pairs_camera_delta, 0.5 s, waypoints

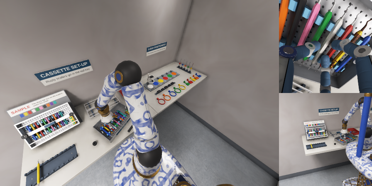R -233 244 739, -1 71 71, -56 58 -59, 25, tips 0 -19 147, 18 10 147, -18 10 147. Base. Camera 734, 0 -71 -71

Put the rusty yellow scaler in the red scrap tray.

position x=-20 y=+9 z=-36 rotation rx=+0.1 ry=-0.4 rz=-0.3 grip=-12 thumb thumb_x=+0 thumb_y=+5 thumb_z=-1 index index_x=-6 index_y=-3 index_z=-2 middle middle_x=+7 middle_y=-4 middle_z=-2 | base forward=+0 left=+0 turn_left=+0.0
